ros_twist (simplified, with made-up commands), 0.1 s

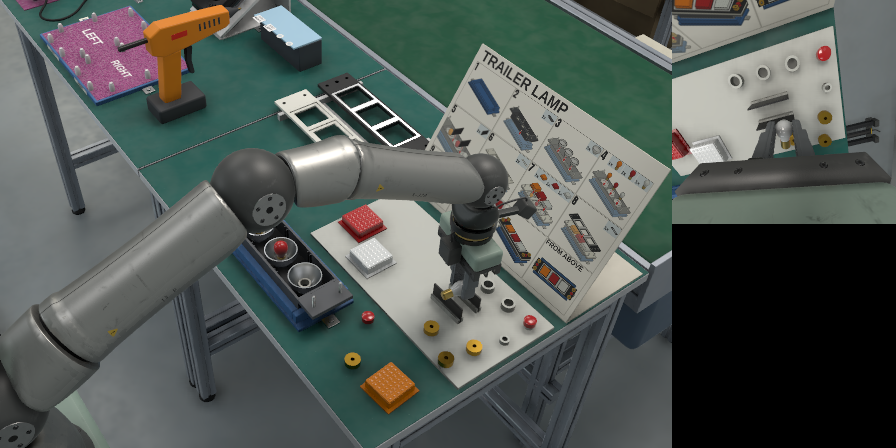R 725 -65 81, 0 0 -100, -20 -98 0, 24. Base. Camera 38 -657 1089, 42 57 -70, 81 -58 1

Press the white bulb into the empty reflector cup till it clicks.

twist: {linear: {x: -0.048, y: 0.103, z: 0.001}, angular: {x: -0.01, y: -0.01, z: -1.47}}
gripper: {position: 0.021}
cmd_vel: {linear: {x: 0.000, y: 0.000}, angular: {z: 0.00}}
